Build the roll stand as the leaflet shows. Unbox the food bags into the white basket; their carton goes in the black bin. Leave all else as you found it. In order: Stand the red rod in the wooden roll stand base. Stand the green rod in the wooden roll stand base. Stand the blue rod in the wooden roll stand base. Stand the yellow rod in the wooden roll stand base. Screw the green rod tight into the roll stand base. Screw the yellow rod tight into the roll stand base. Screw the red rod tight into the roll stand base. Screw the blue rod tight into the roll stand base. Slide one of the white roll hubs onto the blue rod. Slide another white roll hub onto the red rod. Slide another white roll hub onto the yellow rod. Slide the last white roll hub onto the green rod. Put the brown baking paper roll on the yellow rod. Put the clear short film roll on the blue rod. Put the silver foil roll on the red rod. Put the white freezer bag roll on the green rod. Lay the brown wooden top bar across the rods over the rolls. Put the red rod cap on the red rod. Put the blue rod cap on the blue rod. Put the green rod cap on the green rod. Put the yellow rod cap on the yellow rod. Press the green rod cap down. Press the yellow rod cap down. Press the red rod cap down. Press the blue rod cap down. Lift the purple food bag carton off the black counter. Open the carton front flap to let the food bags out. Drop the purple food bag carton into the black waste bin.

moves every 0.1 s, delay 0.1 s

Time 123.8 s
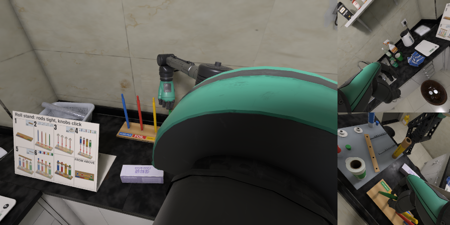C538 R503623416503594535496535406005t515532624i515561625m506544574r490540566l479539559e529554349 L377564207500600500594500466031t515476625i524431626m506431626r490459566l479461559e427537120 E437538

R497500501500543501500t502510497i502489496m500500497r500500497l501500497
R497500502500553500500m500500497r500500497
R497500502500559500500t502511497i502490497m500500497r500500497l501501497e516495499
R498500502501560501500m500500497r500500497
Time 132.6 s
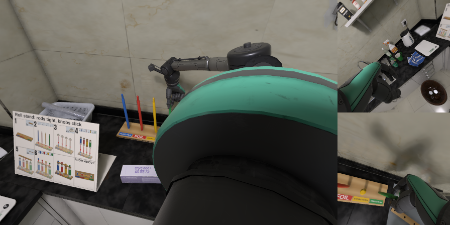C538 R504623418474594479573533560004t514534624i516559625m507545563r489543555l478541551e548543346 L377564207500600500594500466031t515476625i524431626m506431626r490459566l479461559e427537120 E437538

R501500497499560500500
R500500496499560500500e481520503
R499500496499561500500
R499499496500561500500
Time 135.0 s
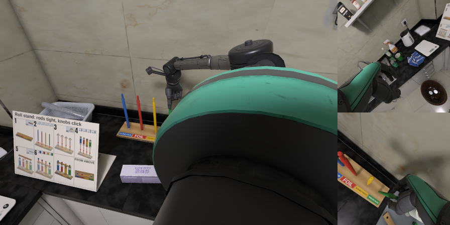C538 R504623417506594466488534593011t515529624i515565625m507544572r490541563l478540558e550539345 L377564207500600500594500466031t515476625i524431626m506431626r490459566l479461559e427538120 E437538

R497499500500440500500m500500502r500500502
R497500498500440500500m500500502r500500502l501500501
R497500497500440500500
R498500497500439500500r500499501
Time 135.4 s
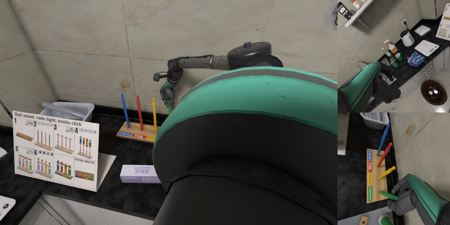C538 R503623417530594481423535553011t515529624i515565625m507543574r490541566l479540559e548543346 L377564207500600500594500466031t515476625i524431626m506431626r490459566l479461559e427538120 E437538

R498499497500439500500l500499501
R499500497500439500500e480520503
R500500496500440500500
R501499496500440500500
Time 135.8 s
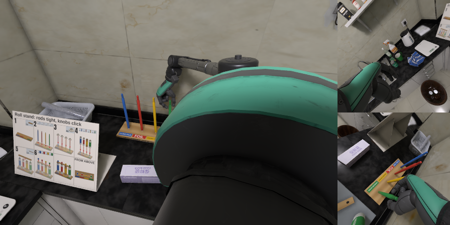C538 R503623417534594509409535476011t515529624i515565625m507543574r490540566l478539560e541551347 L377564207500600500594500466031t515476625i524431626m506431626r490459566l479461559e427538120 E437538

R502500496500443499500
R501500498500457499500
R501499499500475499500
R501499500500489499500
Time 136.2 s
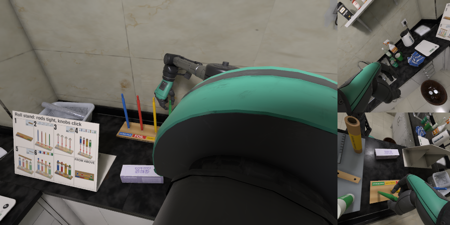C538 R503623416525594524432535435011t515529624i515565625m507543574r490540566l478539560e534554348 L377564207500600500594500466031t515476625i524431626m506431626r490459566l479461559e427538120 E437538

R501500500
R501500500500500500500
R501500500
hold
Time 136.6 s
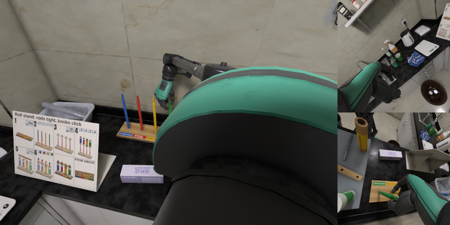C538 R503623417525594525434535433011t515529624i515565625m507543574r490540566l478539560e533554348 L377564207500600500594500466031t515476625i524431626m506431626r490459566l479461559e427538120 E437538

Rt500501500i500498500
Rt500503500i500496500
R501499500500501500500i500495500
R502499500t499503500i500495500
R501499500500502500500t500503500i501495500
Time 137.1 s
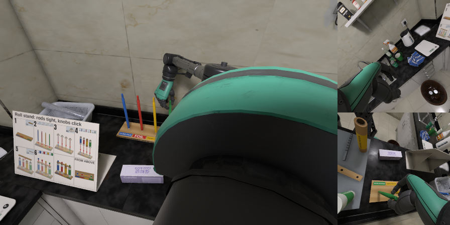C538 R504623417525594525434535434006t515531624i515561626m507543574r490540566l478539560e534554348 L377564207500600500594500466031t515476625i524431626m506431626r490459566l479461559e427538120 E437538

R500500500500504500500i500500499
R500500500500508500500t500501500i500496499
R500500501500518500500t501505499i501492498m500500499r500500499l501500498
R500500502500530500500t501509497i502487496m500500497r500500497
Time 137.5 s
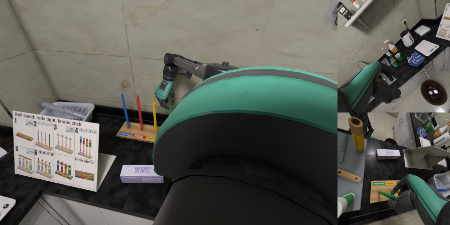C538 R503623416528594521426535443005t515532624i516560626m507544574r490540566l478539559e535554348 L377564207500600500594500466031t515476625i524431626m506431626r490459566l479461559e427538120 E437538

R500500503500543500500t501511497l501501497
R500500504500552500500t502510497m500500497r500500497
R501500504500557501500m500500497r500500497l501501498
R502500504501558501500m500500497r500500497l500500498
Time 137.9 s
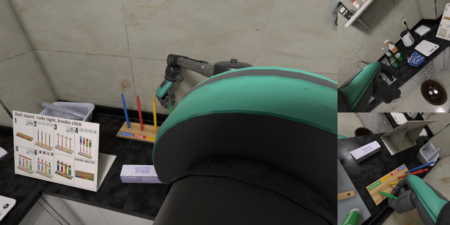C538 R504623417535594495407535513003t514533624i516559625m507544569r490540562l479540556e543550347 L377564207500600500594500466031t515476625i524431626m506431626r490459566l479461559e427538120 E437538

R502500503501559500500m500500497r500500497l500500498
R503500503500559500500
R504500503500558500500m500500497r500501497l500501498
R504500502500558500500
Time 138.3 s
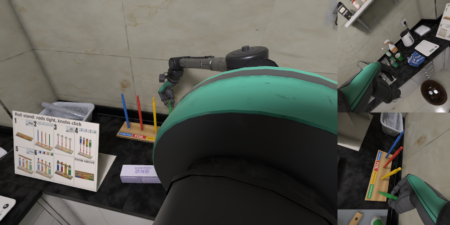C538 R504623418520594472446535577003t515533624i516559625m507544566r490540558l478541553e549542345 L377564207500600500594500466031t515476625i524431626m506431626r490459566l479461559e427538120 E437538

R504500501501559500500m500500497r500501498l500501498
R505500500501559500500
R505500499500558500500
R504500498500558500500m500501499r500501499l500501499
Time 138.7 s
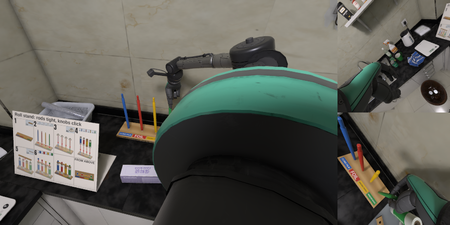C538 R504623418496594467510534594003t515533624i516559625m507544564r490541557l478541552e550538345 L377564207500600500594500466031t515476625i524431626m506431626r490459566l479461559e427538120 E437538

R503500498500558499500
R503500497500558500500
R503500497500558500500r500502499
R502500496500558500500e486518503
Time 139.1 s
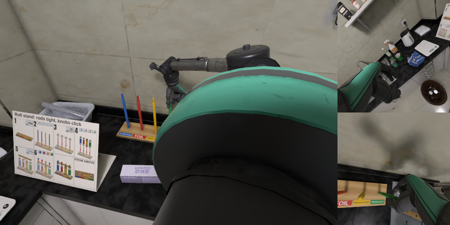C538 R505623417473594480575533557004t515533624i516559625m507545563r490542556l478542551e547545346 L377564207500600500594500466031t515476625i524431626m506431626r490459566l479461559e427538120 E437538

R501500496500558500500
R500499496500558501500
R500500496500558501500
R499499497500554500500
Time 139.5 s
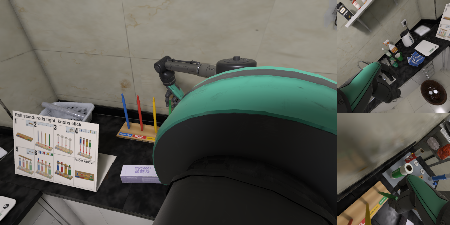C538 R504623417467594507593534483004t514532624i516558625m507545563r490543556l478542551e541552347 L377564207500600500594500466031t515476625i524431626m506431626r490459566l479461559e427537120 E437538

R499499498500535500500
R499500499500514500500
Rt506510497i502490497
hold
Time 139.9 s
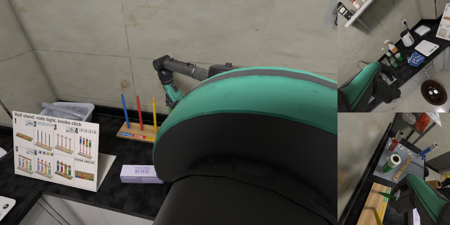C538 R504623417471594517583533455004t513533624i517558625m507545563r490543556l478542551e537555347 L377564207500600500594500466031t515476625i524431626m506431626r490459566l479461559e427537120 E437538

Rt505508498i501493498
R500499500500499501500t501503499i499498499
R500499500500496500500t499500500i499500500
R500500501500489500500t499499500i499501500
R500500501500481500500t500498500i500502500
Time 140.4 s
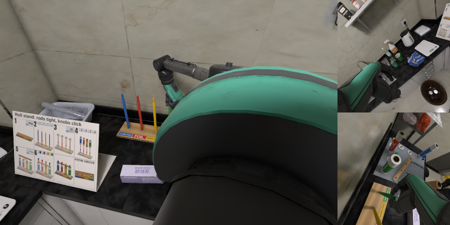C538 R504623417471594516585533459006t512532624i516560626m507545563r490543556l478542551e538554347 L377564207500600500594500466031t515476625i524431626m506431626r490459566l479461559e427537120 E437538

R500499501500467500500t500497500i500502500
R500499502500455500500i500502500
R500500503499448500500t500499500i500502499
R500500503499447499500
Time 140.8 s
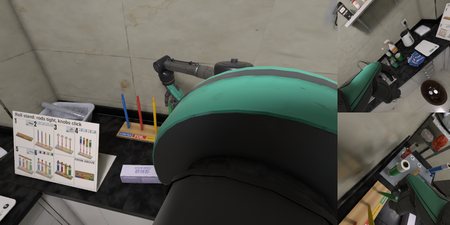C538 R504623417467594495593534514010t512529624i516563625m507545563r490543556l478542551e543549347 L377564207500600500594500466031t515476625i524431626m506431626r490459566l479461559e427537120 E437538

R499500503500446499500i500501500m500500501
R498499503500446500500t502500500i500502500m500499505r500499502l500500503
R498499502500447500500m500498507r500498506l500499504
R498499501500451500500t502499500i499501500m499500505r500498504l501497506
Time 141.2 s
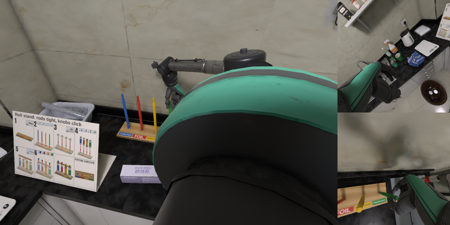C538 R504623417478594475564533569010t513529624i516564625m507544566r490543557l478542553e548542346 L377564207500600500594500466031t515476625i524431626m506431626r490459566l479461559e427537120 E437538

R499500501500468500500m499500502r500498506l501498503
R499499501500487500500t501500501m500500502r500499505l500500502
Rm500500502l500500502
Rm500500502r500500502
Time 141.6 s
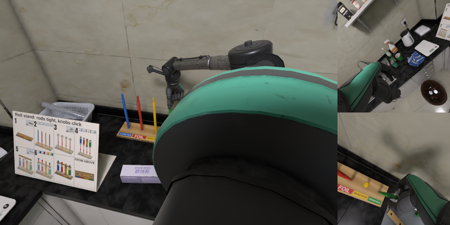C538 R504623418489594469534533588011t514528625i515566625m506543571r490540565l478540558e549540345 L377564207500600500594500466031t515476625i524431626m506431626r490459566l479461559e427537120 E437538

Rt501503500i500498500m500500504l501499502
R500501500t501506500i501496501r500500501
R501502500
Rt500505500i500495500
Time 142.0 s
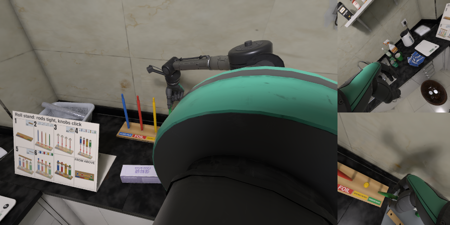C538 R504623418488594469534533588005t515533625i516562626m507543574r490540566l479539559e549540345 L377564207500600500594500466031t515476625i524431626m506431626r490459566l479461559e427537120 E437538

Rt500501500i501493500
R500500500t500506498i501493498
Rt502517494i503484494m500500497r500500498l500500498
Rt503528488i504475488r500500497
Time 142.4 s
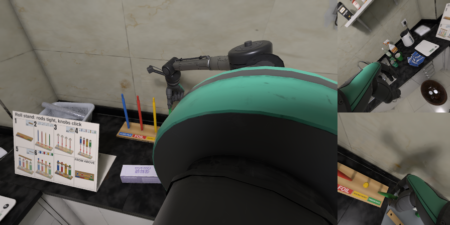C538 R504623418489594469535533588003t515534625i516560626m507543574r490540566l479539559e549540345 L377564207500600500594500466031t515476625i524431626m506431626r490459566l479461559e427537120 E437538

Rt503529487i505473487m500500497l501500497
Rm500500497r500500497
R500499500500502500500m500500497r500500497l501501498
R501499499499511500500t503527488m500500497r500500497l500500498
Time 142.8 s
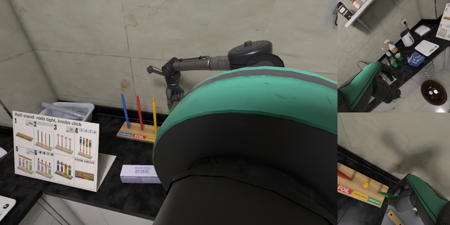C538 R504623418488595470537533587001t515535624i516559625m507544569r491540561l479540555e549540345 L377564207500600500594500466031t515476625i524431626m506431626r490459566l479461559e427537120 E437538

R501499499499521501500m500500497r500500497l500500498
R501499499500528501500
R502499498500528500500i505474488m500500497r500501497l500501498
R501499498499518500500
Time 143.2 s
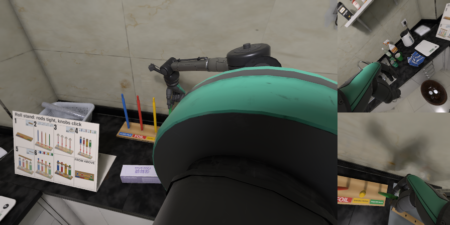C538 R504623417477595477565533568001t511535624i516559625m507544566r491541558l479540553e548543345 L377564207500600500594500466031t515476625i524431626m506431626r490459566l479461559e427537120 E437538

R501499499499507500500t508528488m500500497r499501498l500501498
hold
hold
Rt510528488m500501499r500502499l500501499
hold
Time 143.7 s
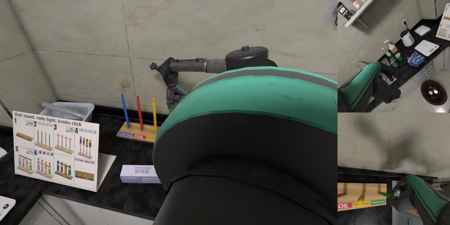C538 R504623417477595477567533567001t511535624i516559625m507544563r490542557l478541551e548543346 L377564207500600500594500466031t515476625i524431626m506431626r490459566l479461559e427537120 E437538

R500499499499504500500
R501499499499511501500
R501499499499513501500
hold
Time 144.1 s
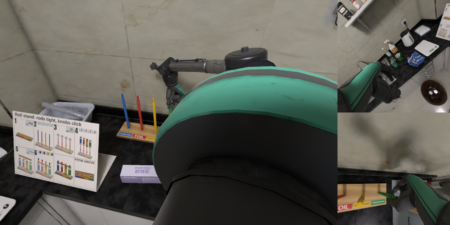C538 R504623417474594479573533560002t512535624i517559625m507545563r490543556l478542551e547545346 L377564207500600500594500466031t515476625i524431626m506431626r490459566l479461559e427537120 E437538

Rt511528488i504475488
hold
hold
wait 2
R500498499t512528488
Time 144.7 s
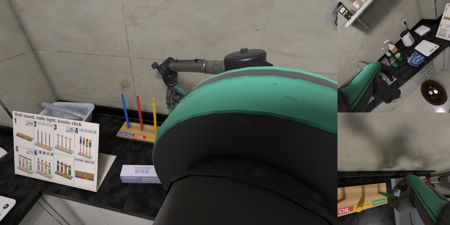C538 R504624417474594480575533558002t512535624i517558625m507545563r490543556l478542551e547545346 L377564207500600500594500466031t515476625i524431626m506431626r490459566l479461559e427537120 E437538

hold
hold
hold
R500498499500508500500
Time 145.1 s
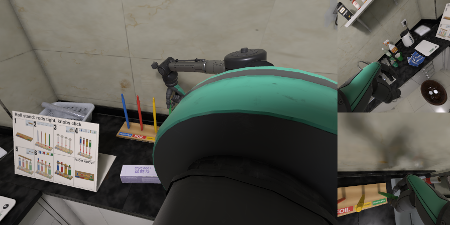C538 R504623417474594480575533557002t513535624i517558625m507545563r490543556l478542551e547545346 L377564207500600500594500466031t515476625i524431626m506431626r490459566l479461559e427537120 E437538

R500498498500514500500
R500498499499511500500t512529487i504476489
hold
hold
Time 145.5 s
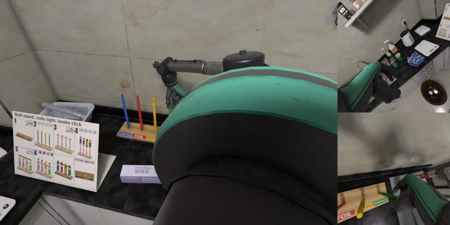C538 R504623417472595483582533548002t513535624i516559625m507545563r490543556l478542551e546546346 L377564207500600500594500466031t515476625i524431626m506431626r490459566l479461559e427537120 E437538

hold
R500497499500501501500t507515495i502487496
R500496499t499500500i500499500
R501496499t500499500i500501500
R501496499499500500500t500498500i500501499
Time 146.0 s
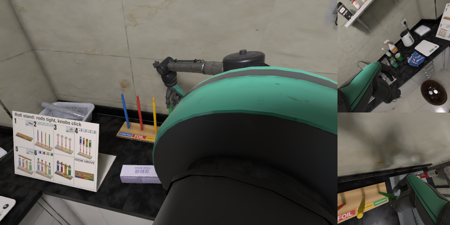C538 R504623417471594484582533547004t512533624i515561626m507545563r490543556l478542551e547546346 L377564207500600500594500466031t515476625i524431626m506431626r490459566l479461559e427537120 E437538

Ri500501499
Rt501498500i500502500
Rt501496500i499504500m500499504r500500503l500499503
Rt502496500r500499504
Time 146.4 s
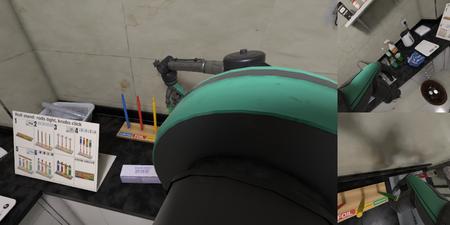C538 R504622417471594483582533547007t513531624i515563625m507545563r490543556l478542551e547546346 L377564207500600500594500466031t515476625i524431626m506431626r490459566l479461559e427537120 E437538

R500501500i500502500m500498505r500498507l501498506
R500502500t501499500m499500506
Rr500501503l500500503
Rm500501504r500500502l500500502
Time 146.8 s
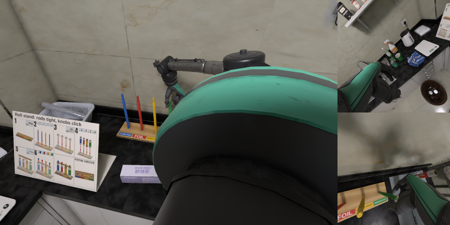C538 R504623417471594483582533547011t515528624i515566625m506543571r490541563l479540557e546546346 L377564207500600500594500466031t515476625i524431626m506431626r490459566l479461559e427537120 E437538

hold
Rm500500502
R500495500r500499501l500500501
R500488500m500500501
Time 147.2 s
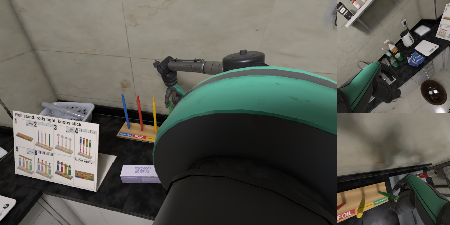C538 R504622417471594483582533547012t515528624i515566625m506543573r490540565l478539559e547546346 L377564207500600500594500466031t515476625i524431626m506431626r490459566l479461559e427537120 E437538

R500478500m500500501r500500501
R500469500
R500462500
R500459500
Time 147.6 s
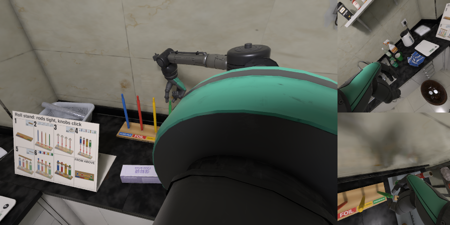C538 R504609417471594484582533547012t515528624i515566625m506543574r490540566l478540559e548540346 L377564207500600500594500466031t515476625i524431626m506431626r490459566l479461559e427537120 E437538

R500467499
R500482500
hold
hold
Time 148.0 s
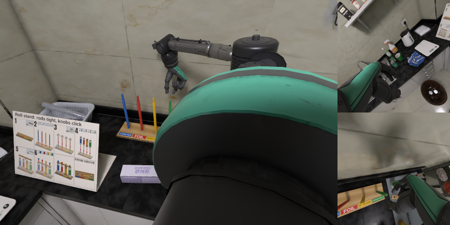C538 R504602417471594483582533547012t515528624i515566625m506543574r490540566l478540559e549538346 L377564207500600500594500466031t515476625i524431626m506431626r490459566l479461559e427538120 E437538

B501500501
B506500511
B515500527
B523500541
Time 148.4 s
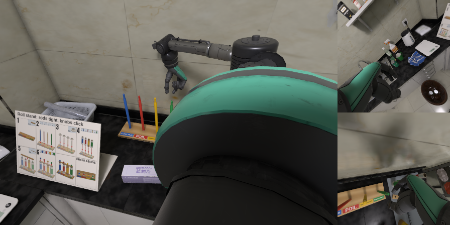C538 R504602418470594484581534547012t515528624i515566625m506543574r490540566l478540559e548538346 L376564207500600500594501466031t515476625i524431626m506431626r490459566l479461559e425538121 E437538

B525500543
B520500533
hold
hold
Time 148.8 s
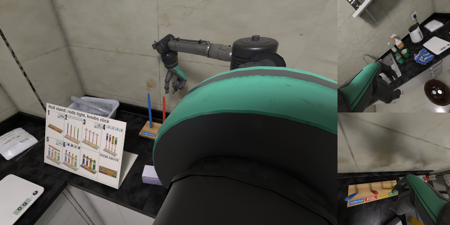C538 R505603417472594483582533547012t515528624i515566625m506543574r490540566l478540559e552538344 L377565207501600500594499466031t515476625i524431626m506431626r490459566l479461559e430537118 E437538

hold
hold
hold
hold
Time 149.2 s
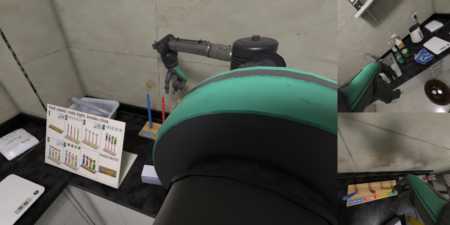C538 R504602418471594484582534547012t515528624i515566625m506543574r490540566l478540559e548538346 L376564208500600501594501466031t515476625i524431626m506431626r490459566l479461559e425537121 E437538

hold
hold
hold
hold
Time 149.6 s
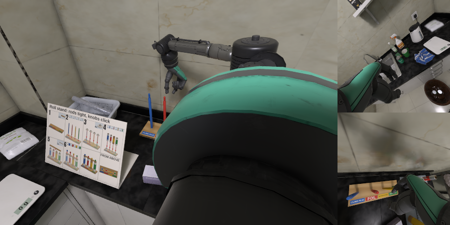C538 R504602417471594483582533547012t515528624i515566625m506543574r490540566l478540559e549538345 L377564207500600500594500466031t515476625i524431626m506431626r490459566l479461559e427538120 E437538

R502498498500497500500
R501492495500485500500
R502484492500470500500
R504478488500460500500
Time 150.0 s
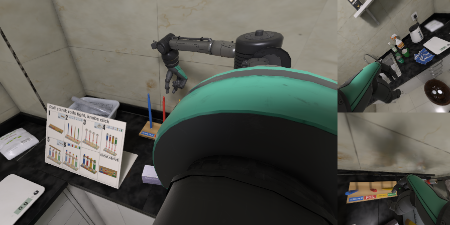C538 R505598415477594476565533568012t515528624i515566625m506543574r490540566l478540559e553530343 L377564207500600500594500466031t515476625i524431626m506431626r490459566l479461559e427537120 E437538

R505477486500455500500
R505478487500453500500
R505481489500453500500
R504484491500453500500
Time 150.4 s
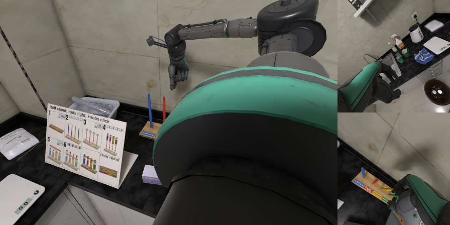C538 R507590410494594468518533593012t515528624i515566625m506543574r490540566l478540559e559518338 L377564207500600500594500466031t515476625i524431626m506431626r490459566l479461559e427538120 E437538

R503487492500453500500
R503489492499452500500
R504491493500452500500
R504493495500452500500
